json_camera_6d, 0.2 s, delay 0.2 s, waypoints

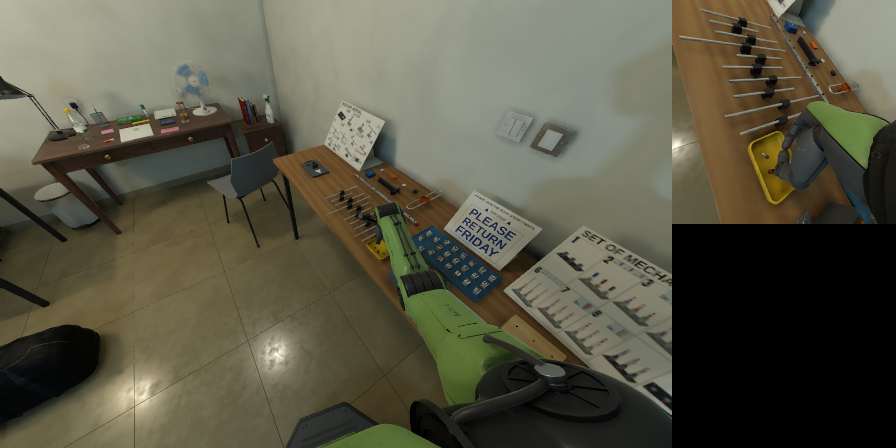R 173 68 899, -6 81 58, 36 -53 77, 0, tips 18 36 107, 19 54 108, 6 44 67, -10 41 60. Base. Head -17 45. Camera 737, 0 -70 -71
{"arm": {"position": [0.173, 0.068, 0.899], "rotation": [-0.933, -0.255, 0.255, 0.355, -0.528, 0.771], "gripper": 0.000, "thumb": [0.018, 0.036, 0.107], "index": [0.019, 0.054, 0.108], "middle": [0.006, 0.044, 0.067], "ring": [-0.010, 0.041, 0.060]}, "base": [0.000, 0.000, 0.000], "head": [-0.293, 0.791]}

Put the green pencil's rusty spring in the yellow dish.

{"arm": {"position": [0.175, 0.084, 0.914], "rotation": [-0.933, -0.257, 0.254, 0.355, -0.529, 0.771], "gripper": 0.001, "thumb": [0.018, 0.038, 0.106], "index": [0.019, 0.052, 0.106], "middle": [0.006, 0.044, 0.067], "ring": [-0.010, 0.041, 0.060]}, "base": [0.000, 0.000, -0.001], "head": [-0.293, 0.791]}
